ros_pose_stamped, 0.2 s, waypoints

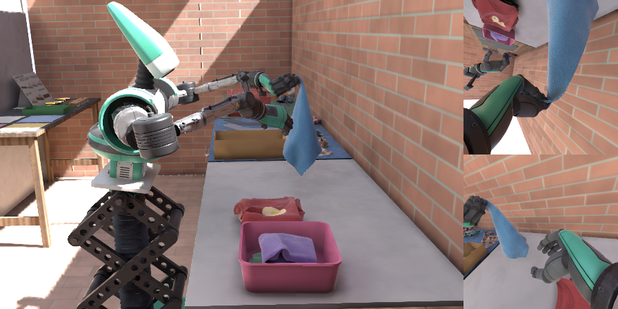R 485 -75 292, 3 77 -64, 99 4 9, 40, tips 15 19 124, 21 75 125, 4 75 125, -12 75 122, -28 77 109. L 588 181 408, 89 -28 37, 0 80 60, 0, tips 17 -44 124, 23 -54 127, 5 -49 125, -12 -47 121, -28 -48 109. Base. Camera 348 -1544 600, 0 96 -27, 100 0 -2
right_pose: {position: {x: 0.4845, y: -0.0747, z: 0.2918}, orientation: {x: -0.614, y: -0.666, z: -0.322, w: 0.274}}
right_gripper: {position: 0.0404}
right_thumb: {thumb_x: 0.0150, thumb_y: 0.0192, thumb_z: 0.1242}
right_index: {index_x: 0.0213, index_y: 0.0746, index_z: 0.1254}
right_middle: {middle_x: 0.0040, middle_y: 0.0746, middle_z: 0.1254}
right_ring: {ring_x: -0.0123, ring_y: 0.0751, ring_z: 0.1216}
right_little: {little_x: -0.0278, little_y: 0.0765, little_z: 0.1090}
left_pose: {position: {x: 0.5878, y: 0.1813, z: 0.4077}, orientation: {x: 0.272, y: 0.492, z: 0.167, w: 0.810}}
left_gripper: {position: 0.0000}
left_thumb: {thumb_x: 0.0172, thumb_y: -0.0436, thumb_z: 0.1243}
left_index: {index_x: 0.0226, index_y: -0.0536, index_z: 0.1267}
left_middle: {middle_x: 0.0049, middle_y: -0.0488, middle_z: 0.1254}
left_ring: {ring_x: -0.0124, ring_y: -0.0468, ring_z: 0.1212}
left_little: {little_x: -0.0276, little_y: -0.0484, little_z: 0.1092}
base: {forward: 0.0000, left: 0.0000, turn_left: 0.000}

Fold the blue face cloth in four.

right_pose: {position: {x: 0.4844, y: -0.0749, z: 0.2918}, orientation: {x: -0.614, y: -0.666, z: -0.322, w: 0.274}}
right_gripper: {position: 0.0402}
right_thumb: {thumb_x: 0.0149, thumb_y: 0.0188, thumb_z: 0.1242}
right_middle: {middle_x: 0.0044, middle_y: 0.0749, middle_z: 0.1247}
right_ring: {ring_x: -0.0123, ring_y: 0.0753, ring_z: 0.1213}
left_pose: {position: {x: 0.5875, y: 0.1807, z: 0.4077}, orientation: {x: 0.272, y: 0.492, z: 0.166, w: 0.810}}
left_thumb: {thumb_x: 0.0205, thumb_y: -0.0801, thumb_z: 0.1036}
left_index: {index_x: 0.0181, index_y: -0.0270, index_z: 0.1141}
left_middle: {middle_x: 0.0047, middle_y: -0.0388, middle_z: 0.1195}
left_ring: {ring_x: -0.0123, ring_y: -0.0475, ring_z: 0.1221}
left_little: {little_x: -0.0275, little_y: -0.0492, little_z: 0.1092}
base: {forward: 0.0000, left: 0.0001, turn_left: 0.000}
